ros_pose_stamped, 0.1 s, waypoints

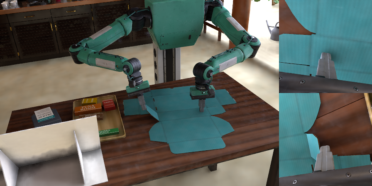R 581 -337 61, 30 16 -94, -12 -97 -20, 0. L 618 -51 15, 0 1 -100, -16 -99 -1, 0. Base. Camera 1674 -545 749, -86 15 -48, 21 98 -7
right_pose: {position: {x: 0.5813, y: -0.3365, z: 0.0613}, orientation: {x: -0.983, y: 0.074, z: -0.143, w: 0.090}}
right_gripper: {position: 0.0000}
left_pose: {position: {x: 0.6180, y: -0.0507, z: 0.0149}, orientation: {x: -0.997, y: 0.082, z: -0.001, w: 0.004}}
left_gripper: {position: 0.0000}
base: {forward: 0.0000, left: 0.0000, turn_left: 0.000}

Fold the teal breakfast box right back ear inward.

right_pose: {position: {x: 0.5876, y: -0.3035, z: 0.0732}, orientation: {x: -0.988, y: 0.055, z: -0.076, w: 0.125}}
right_gripper: {position: 0.0004}
left_pose: {position: {x: 0.6176, y: -0.0518, z: 0.0091}, orientation: {x: -0.997, y: 0.080, z: 0.002, w: 0.000}}
left_gripper: {position: 0.0001}
base: {forward: 0.0000, left: 0.0005, turn_left: 0.000}
